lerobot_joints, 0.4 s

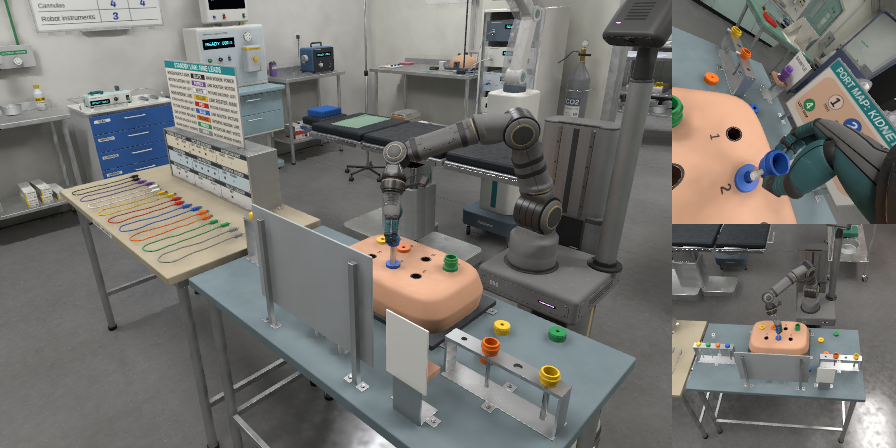R joints 9 15 -39 97 49 69 -94, 435 -199 202, 0 0 -100, 86 51 0, 31, tips 13 17 104, 20 60 105, 5 60 105. Torso joints 471. Base. Camera 1308 581 757, -60 -69 -40, -74 67 -4
{"j1.pos": 8.6, "j2.pos": 15.0, "j3.pos": -38.9, "j4.pos": 97.4, "j5.pos": 49.3, "j6.pos": 69.2, "j7.pos": -94.2, "grip.pos": 38, "thumb_x.pos": 12.8, "thumb_y.pos": 16.8, "thumb_z.pos": 104.4, "index_x.pos": 20.5, "index_y.pos": 60.0, "index_z.pos": 105.2, "middle_x.pos": 4.9, "middle_y.pos": 59.8, "middle_z.pos": 105.0, "t1.pos": 471.1, "forward.pos": 0.0, "left.pos": 0.0, "turn_left.pos": 0.0}

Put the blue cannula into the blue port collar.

{"j1.pos": 10.8, "j2.pos": 18.8, "j3.pos": -36.8, "j4.pos": 102.8, "j5.pos": 54.5, "j6.pos": 64.5, "j7.pos": -103.0, "grip.pos": 20, "thumb_x.pos": 13.8, "thumb_y.pos": 32.4, "thumb_z.pos": 100.3, "index_x.pos": 19.2, "index_y.pos": 51.3, "index_z.pos": 103.3, "middle_x.pos": 4.9, "middle_y.pos": 52.7, "middle_z.pos": 102.8, "t1.pos": 471.2, "forward.pos": 0.0, "left.pos": 0.0, "turn_left.pos": 0.0}
